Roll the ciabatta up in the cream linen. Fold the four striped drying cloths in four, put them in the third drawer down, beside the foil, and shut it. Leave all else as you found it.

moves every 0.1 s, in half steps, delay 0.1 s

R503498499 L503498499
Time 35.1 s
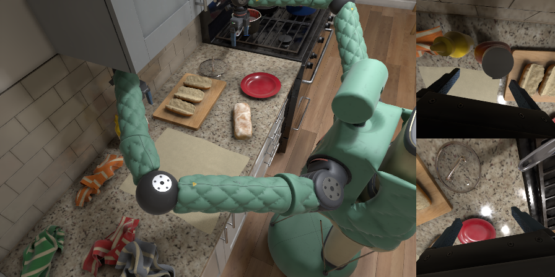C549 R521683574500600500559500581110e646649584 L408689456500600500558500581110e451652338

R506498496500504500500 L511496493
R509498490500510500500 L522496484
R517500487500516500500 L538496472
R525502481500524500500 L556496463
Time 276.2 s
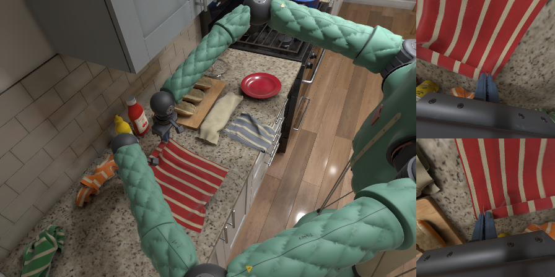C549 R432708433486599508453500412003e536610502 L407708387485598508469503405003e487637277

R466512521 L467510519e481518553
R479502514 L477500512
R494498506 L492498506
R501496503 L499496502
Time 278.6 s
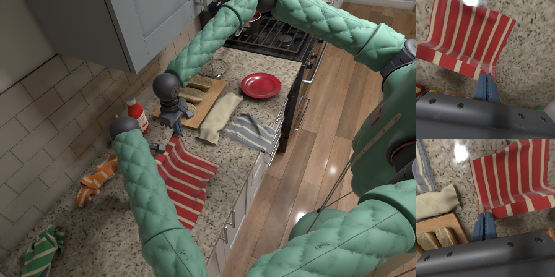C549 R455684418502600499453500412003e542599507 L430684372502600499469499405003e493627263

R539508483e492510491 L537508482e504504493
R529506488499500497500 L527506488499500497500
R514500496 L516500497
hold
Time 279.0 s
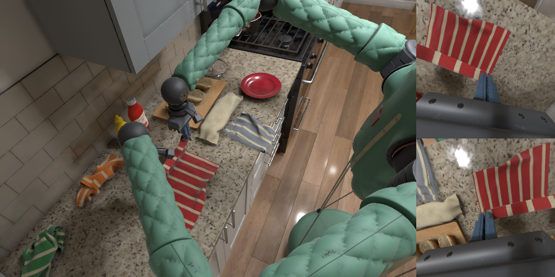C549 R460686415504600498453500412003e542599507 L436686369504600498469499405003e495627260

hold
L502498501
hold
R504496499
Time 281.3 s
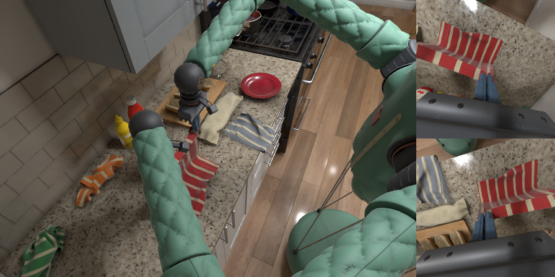C549 R473667410497600501453500412003e549584508 L448667363497600501469501405003e504621248

R532448485501500504500 L533446488501502504500
R534446486503500505500e508468488 L531448487501502504500
R534448486503500505500 L531448487503500505500
R532446485503500505500 L532444485503500505500
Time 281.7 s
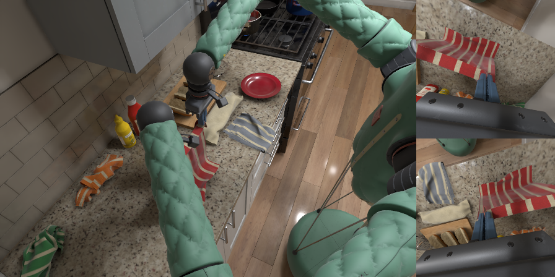C549 R479655406493600503453500412003e554575507 L455656360493600503469501405003e508618243

R531448487503502505500 L532446485503500503500
R531444487 L531446489503500503500
R531444487501500503500 L531444489501500504500e512484489
R529444488503500505500 L531444487501500504500
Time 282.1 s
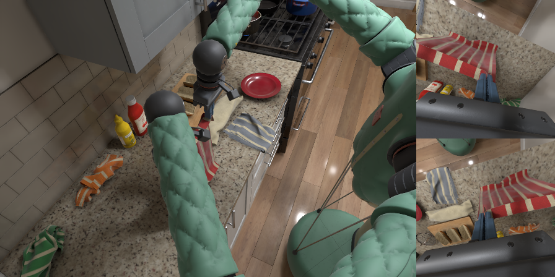C549 R485644403491599505453500412003e558569506 L461644357490599505469502405003e512615239

R531446487503500505500 L533444488503500505500
R534448486503500505500 L531448487
R532448485 L532448485501500504500
R532448485503500505500 L534450486503500505500
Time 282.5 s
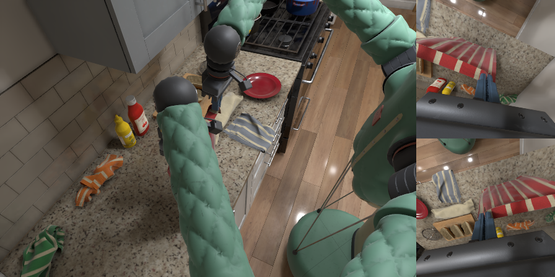C549 R492633399487599507453500412003e562561505 L467633353487599507469502405003e515613236

R534452486e512472483 L534450486503500505500e515490486
R538452485503500505500e514472483 L537450484e517488487
R541456484e509478484 L539456483501500504500
R538460485501500504500e507482485 L538462485503502505500
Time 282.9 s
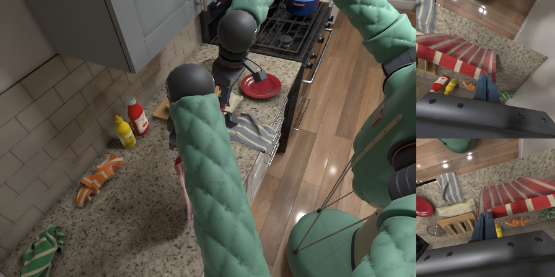C549 R499624396484598508453500412003e567554502 L475624350483598508469503405003e520610232

R530468486501500503500 L531468489
R521480492501500503500 L521478492
R511492497 L511490497500500500500
hold
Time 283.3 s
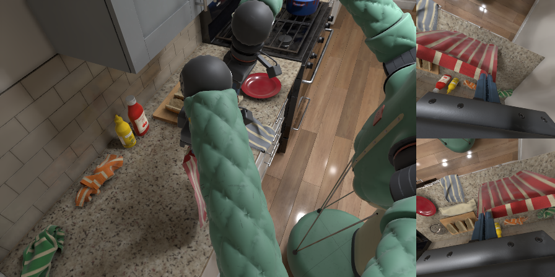C549 R503619393482598509453500412003e570551501 L479619347482598510468503405003e522610230

hold
L504496501
hold
hold
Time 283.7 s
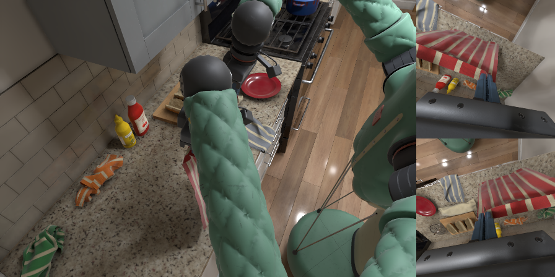C549 R503619393482598509453500412003e570551501 L479619347482598510468503405003e522610230

hold
hold
hold
hold
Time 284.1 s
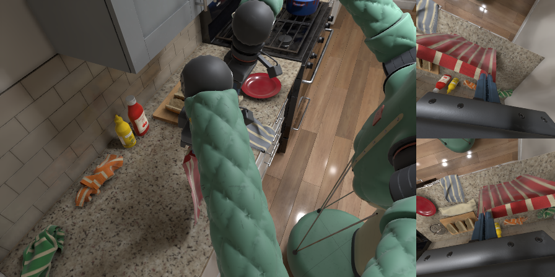C549 R503619393482598509453500411003e570551501 L479619347482598510468503405003e522610230

hold
R503496503
L503496503
hold
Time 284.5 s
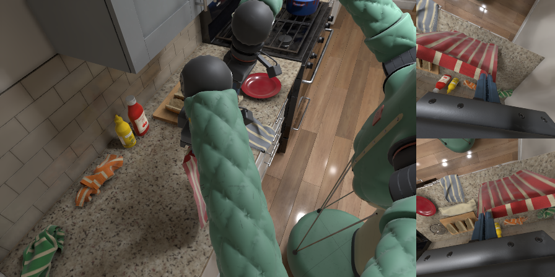C549 R503619393482598509453500411003e570551501 L479619347482598510468503405003e522610230

hold
hold
hold
hold
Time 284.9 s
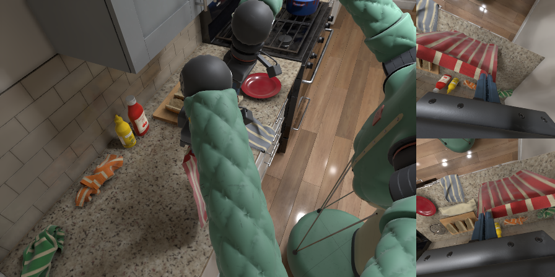C549 R503619393482598509453500411003e570551501 L479619347482598510468503405003e522610230

hold
hold
R498504506 L499504504
R491512508 L493512508
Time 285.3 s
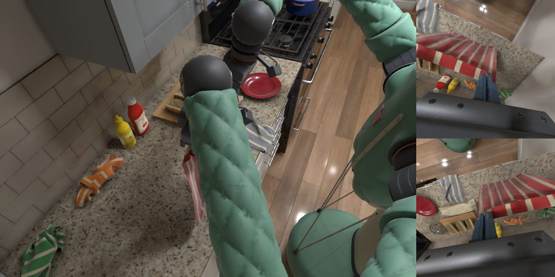C549 R503620394482598509453500411003e570551501 L478620348482598510468503405003e522610230

R484524512500502500500 L483522513
R476532515 L476528515499498502500
R471536518 L471532518
R471534518 L471534518
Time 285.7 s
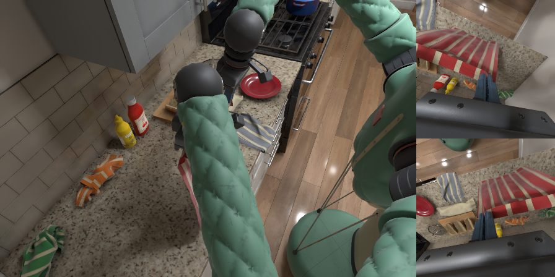C549 R497626396482598509453500412003e566555502 L473626351482598509469503405003e519612232

R473534519 L473534519500500500500
R473534519500500500500 L473534519501500498500
R471534518499500497500 L471534518
R469534517 L471534518499500497500e479508520
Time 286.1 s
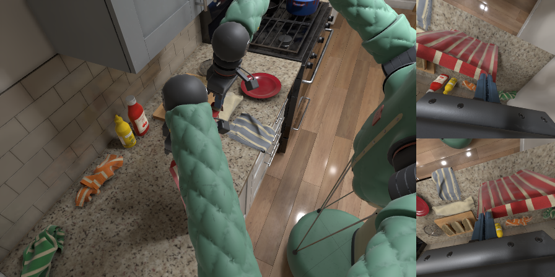C549 R490635400483598509453500412003e562561504 L466635354483598509469504405003e516614235

R471534520499500497500 L471534520e478506522
R472534521 L469532519498500499500e478504524
R473536519499500497500 L471534518498500499500e475512526
R474536517 L473534519499502497500e476514524
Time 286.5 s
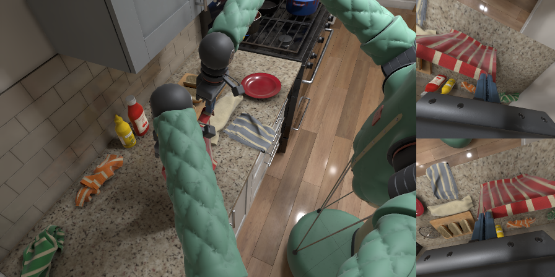C549 R483643404485599508453500412003e559566505 L459643358485599508470503405003e512615239

R472538516498502499500 L474538517
R474536517498502499500 L474536515498500499500
R474538517499500497500 L474536517499500497500
R474538517e473534493 L475536519499500497500
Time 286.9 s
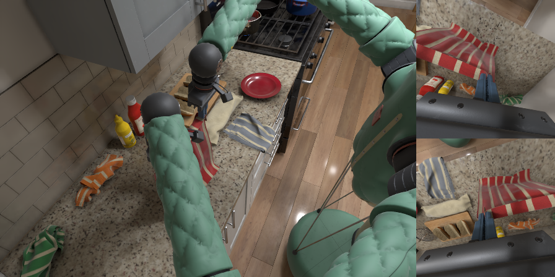C549 R477652408487599507453500412003e555573506 L452652362487599507469503405003e508617243

R474538517499500497500e475534494 L474538517
R476538517 L474538515498500499500
R474536517498500499500 L476536517499500497500
R473536519499500497500 L473536519e475510532
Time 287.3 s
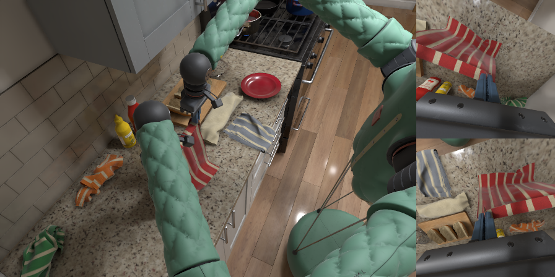C549 R470661411489599506453500412003e552578507 L446661365489599506469502405003e504620248

R473538519 L471536518498500499500
R471534518498500499500 L472532516498500499500
R471534518498500499500 L473534519499500497500
R471532518499502497500 L471534518
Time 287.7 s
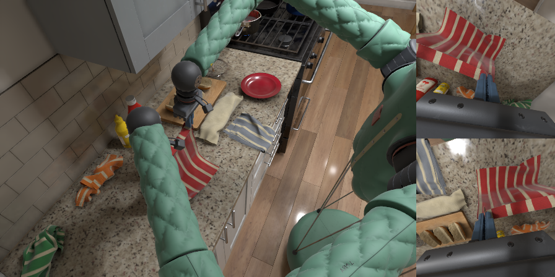C549 R463669415490599505453500412003e548585507 L439669369491599505470502405003e500622253

R471532518 L469532519498500499500
R469532519498500499500 L469530519
R468530521498500499500 L468528521499500497500e474512542
R465530523499500497500 L468528521e473514544
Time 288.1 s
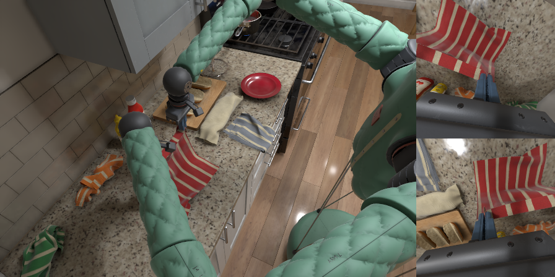C549 R455677419492600504453500412003e545591507 L431677373492600504470501405003e496624259

R466528521 L466528521e473516546
R467528519 L467528519498502499500e476514543
R467528519498500499500 L467528519
R467528519 L466526521501500498500
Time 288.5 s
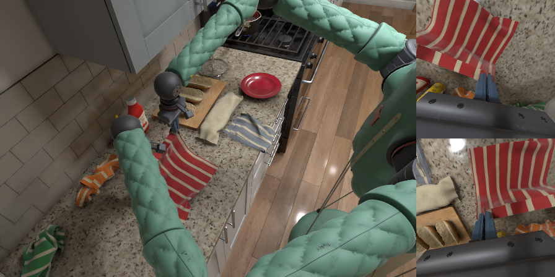C549 R447684423494600503453500412003e542598506 L423684377494600503469501405003e492626266

R466530521499500497500 L466528521499500497500
R468528521 L468528521
R468530521 L468528521
R471526520 L471524518
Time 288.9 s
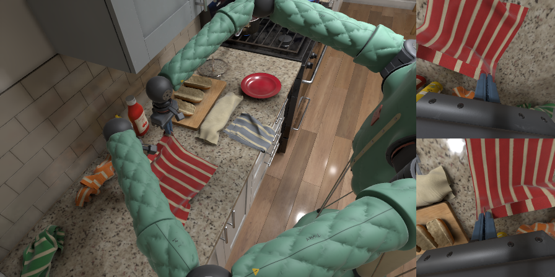C549 R439691427495600503453500412003e539604504 L415691382495600502469501405003e488630274

R479520514 L479518512
R487510508 L486510510e488508532
R496502505 L494502506
hold
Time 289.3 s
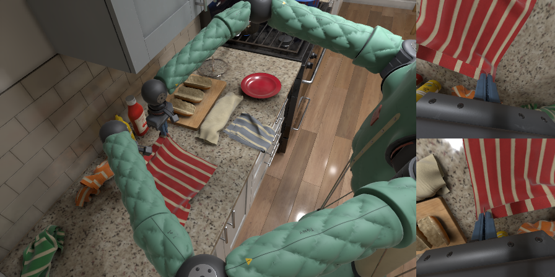C549 R435695429495600503453500412003e537607503 L411695384495600503469501405003e487630278

R504496501
hold
hold
hold
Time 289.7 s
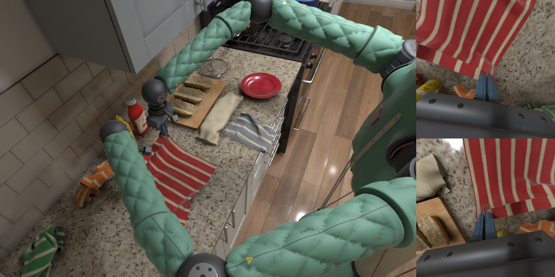C549 R435695429495600503453500412003e537607503 L411695384495600503469501405003e487630278

hold
R502496501 L502496501
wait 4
R506488500 L507488498
R510478495499500497500e489504482 L511478493499500497500
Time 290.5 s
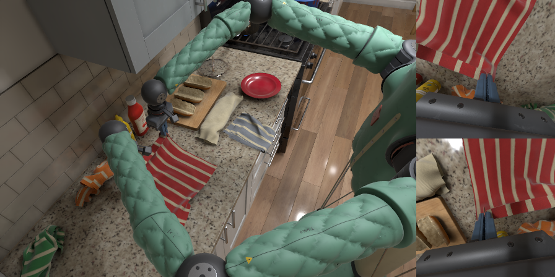C549 R435695429495600503453500412003e537607503 L411695383495600502469501405003e487630277

R514468488 L514468488
R520460483499500496500 L519460485497500495500
R524460483497502495500 L524460483497500495500
R526468483497502495500 L526466483497500495500
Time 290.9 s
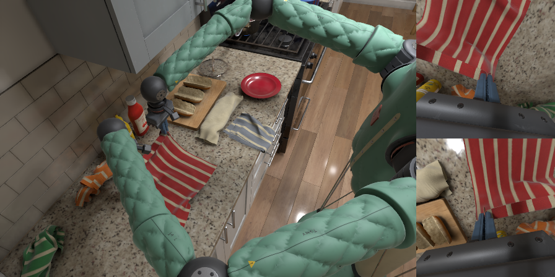C549 R439687426498600502453500412003e538603502 L414687380498600501469501405003e488628274

R530480484497500495500 L531480483497500495500
R532488485497500495500 L533490483497500495500
R537494482497500495500 L537494482497500497500
R540496481497500495500 L540494481497500497500e502500494
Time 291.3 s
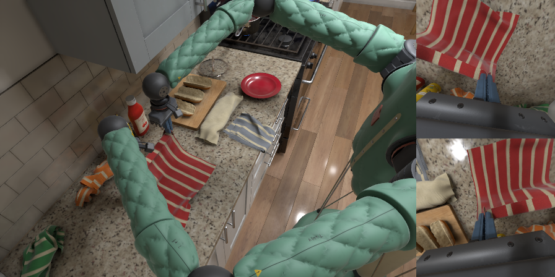C549 R444685423501600500453501412003e539601503 L420685376501600500470500405003e490627269

R542498482497500497500 L542496482497500495500e506500489
R542496482497500497500 L541496484497500495500
R534498486 L534496486
R522498490499500497500 L522496490499502497500
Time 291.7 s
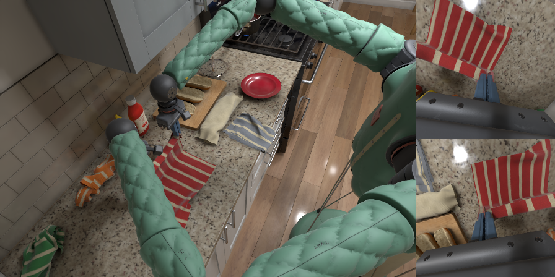C549 R453685418504600498453500412003e541600505 L428685372504600498470499405003e493626264

R514498496 L512498495
hold
hold
hold
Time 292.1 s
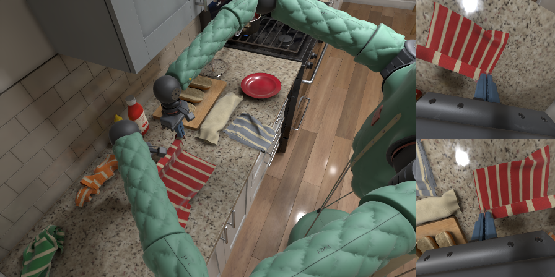C549 R454685417505600498453500412003e541600505 L430685371505600498469499405003e493627264

hold
hold
L504494501
R504496501 L504494501
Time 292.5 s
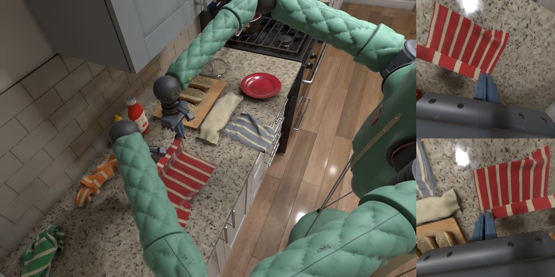C549 R454685417505600498453500412003e541600505 L430685371505600498469499405003e493627263

hold
L504496501
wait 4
R508498496 L509498497499500502500
R516502488501500503500 L516502488501500504500
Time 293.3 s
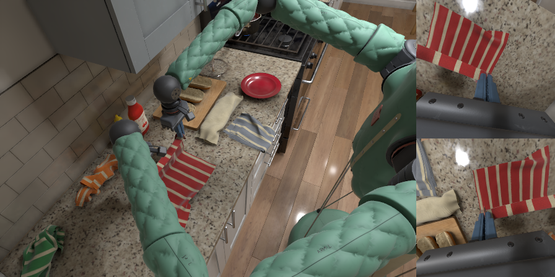C549 R455685417505600498453500412003e541600505 L430685371505600498469499405003e494627263

R525506481503500505500 L523506480503500505500
R529510474504500508500 L531510474503500505500
R532514472504500508500 L533514475502500507500
R531518474504502508500e489502482 L533518477504500508500e517510472
